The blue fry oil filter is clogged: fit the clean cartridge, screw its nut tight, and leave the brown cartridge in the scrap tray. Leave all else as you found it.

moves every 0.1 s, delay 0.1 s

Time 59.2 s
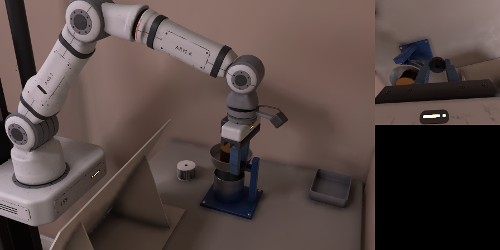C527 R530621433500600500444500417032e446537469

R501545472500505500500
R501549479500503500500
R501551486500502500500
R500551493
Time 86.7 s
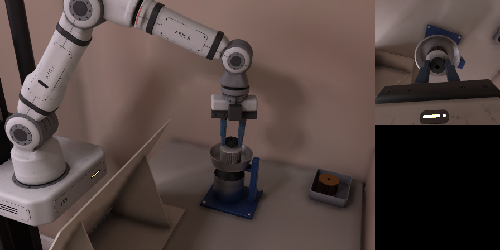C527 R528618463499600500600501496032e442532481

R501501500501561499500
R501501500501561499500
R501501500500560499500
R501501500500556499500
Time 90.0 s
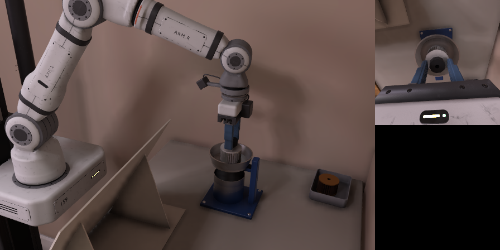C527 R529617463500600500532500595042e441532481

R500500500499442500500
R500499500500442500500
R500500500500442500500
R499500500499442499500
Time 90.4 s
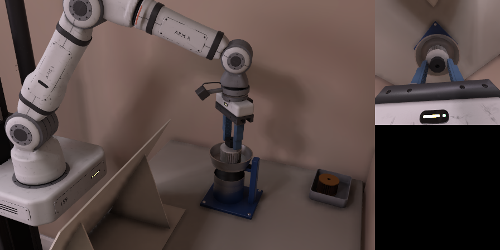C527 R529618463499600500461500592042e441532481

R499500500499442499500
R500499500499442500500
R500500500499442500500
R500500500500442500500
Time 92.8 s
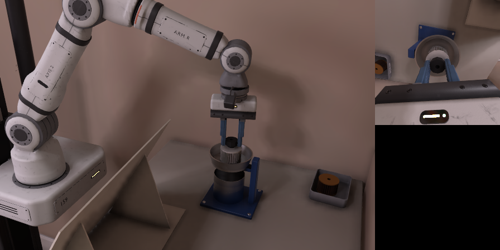C527 R528618463500600499403500526030e441532481

R501500501501558499500
R501500501501558499500
R501500501502558499500
R501500501502558499500
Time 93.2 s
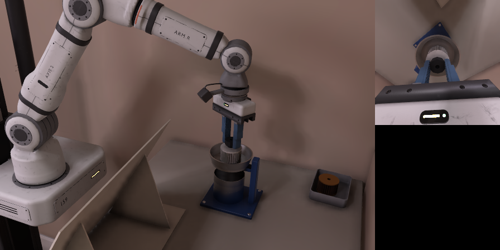C527 R528618463499600499453501588030e441532481

R501500501502558499500
R501500500502558499500
R501500500502558499500
R501500500502558499500
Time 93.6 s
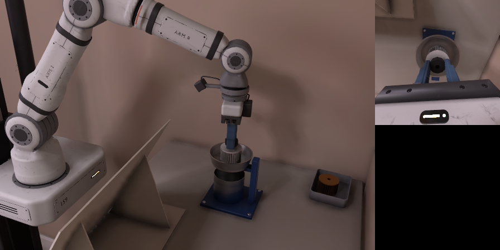C527 R528618463499600499533501594030e441532481

R501500500502558499500
R501500500501558499500
R501500500501559499500
R501500500501559499500
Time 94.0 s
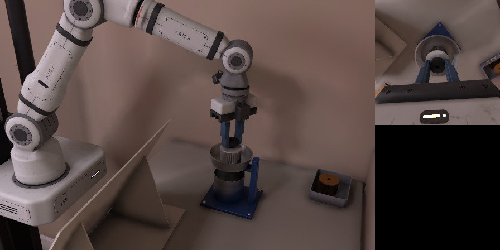C527 R528618463499600499587502549030e442532481

R501500500501558498500
R501500500501558498500
R501500500501558499500
R501500500500558499500
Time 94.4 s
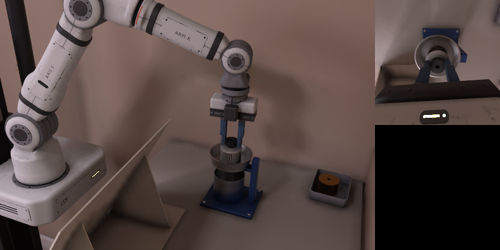C527 R528618463499600500591501459030e442532481

R501500500500558499500
R500500500500556499500
R500500500500552499500
R500500500500541499500
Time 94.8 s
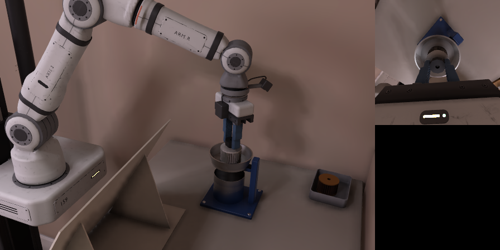C527 R528618463499600500533500406030e441532481

R500500500500528499500
R500500500500515499500
hold
hold
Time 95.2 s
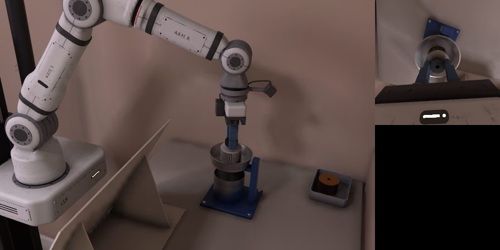C527 R529618463500600500499500400030e441532481

hold
R500500500500500500511
hold
hold
hold
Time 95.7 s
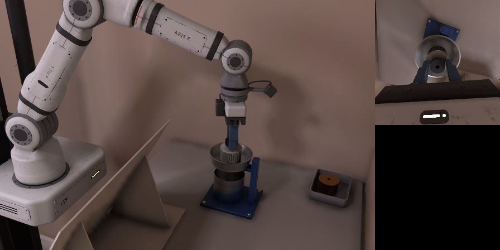C527 R529618463500600500498500400041e441532481

hold
hold
R500500500500494500500
R500500500500485500500
R500500500500472500500
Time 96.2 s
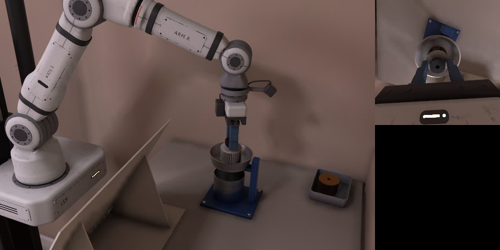C527 R529618463500600500504500400041e441532481

R500500500500459499500
R500499500500450499500
R500499500499445500500
R500500500499443500500
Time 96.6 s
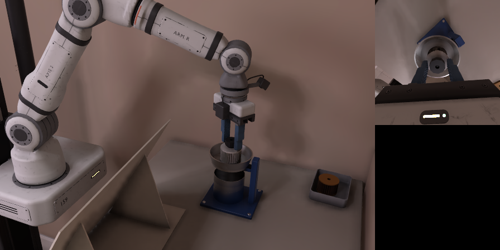C527 R529618463500600500560500420041e441532481

R500501501499442500500
R499500500500442500500
R499499500500442500500
R500499500500443500500
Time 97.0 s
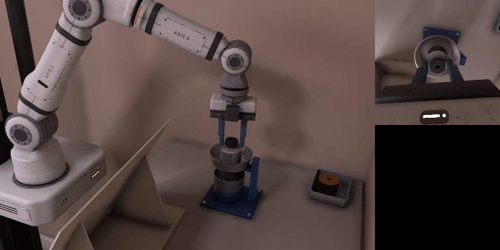C527 R529618463500600500599500489041e441532481

R500500500499443500500
R500500500499442500500
R500500500499442500500
R500500500500442500500
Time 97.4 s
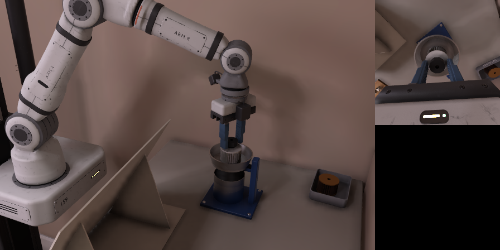C527 R529618463500600500575500566041e441532481

R500500500500442500500
R500500500499442500500
R500499500499443499500
R500499500500443499500
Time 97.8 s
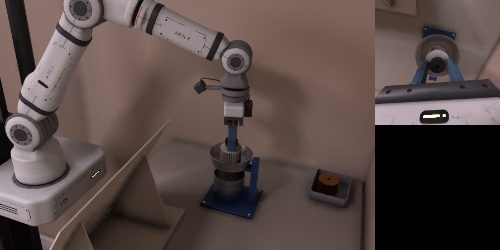C527 R529618463500600500503500600041e441532481

R500499500500442500500
R500500500499442500500
R500500500499442500500
R499500500499442500500
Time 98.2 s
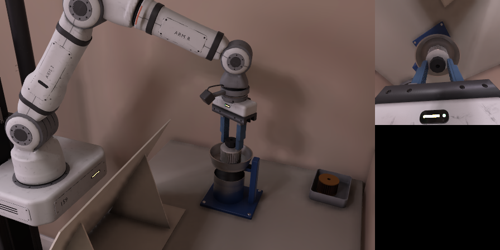C527 R529618463500600500429500570041e441532481

R500500500499442500500
R500500500499443500500
R500500500500443500500
R500500500500444500500
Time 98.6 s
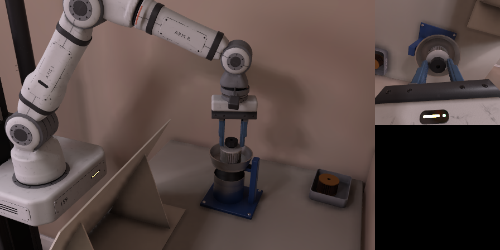C527 R529618463500600499400500496041e441532481

R500500500500445499500
R500499500500453499500
R499499500500466500500
R500500500499479500460
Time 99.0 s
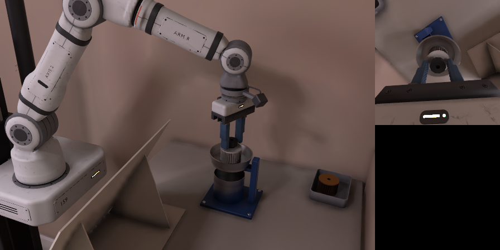C527 R529618463500600500427500431041e441532481

R500500500499491500460
R500499500500498500460
R500500500501500500465
hold
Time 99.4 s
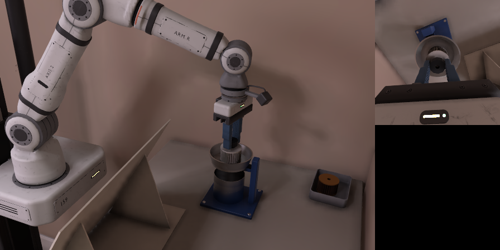C527 R529618463500600500437500423031e441532481

R500500501
R500500501500505500500
R500500501500515500500
R500500501501528500500
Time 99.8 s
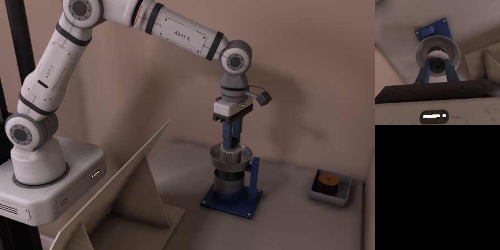C527 R529618463500600500433499426031e441532481

R500500501501541500500
R500500501501551500500
R500500501501556500500
R500500501501558500500
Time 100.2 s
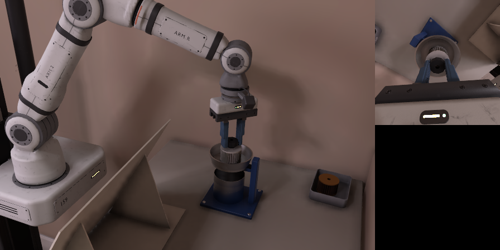C527 R528618462500600499405499467030e441532481

R500500501501558499500
R501500501501558499500
R501500501501558499500
R501500501501558499500
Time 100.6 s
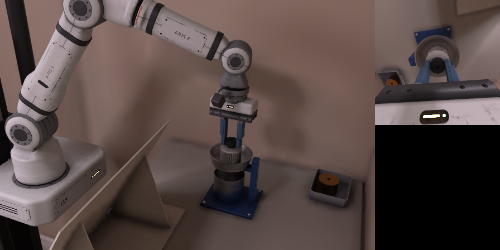C527 R528618463499600499412500547030e441532481

R501500501501558499500
R501500501501558499500
R501500501501557499500
R501500501501557499500
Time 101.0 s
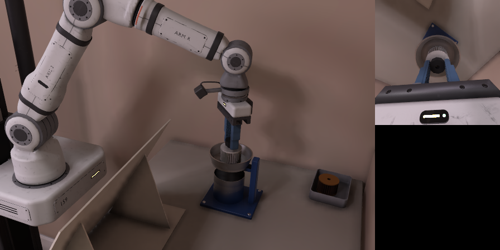C527 R528618463499600499485500599030e442532481

R501500500501558499500
R501500500501558499500
R501500500501558499500
R501500500501558499500
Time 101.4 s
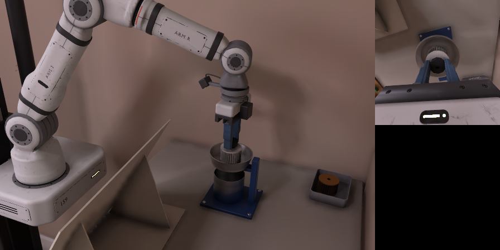C527 R528618463499600500553501585030e442532481

R501500500501558499500
R501500500501558499500
R501500500501558499500
R501500500501558499500
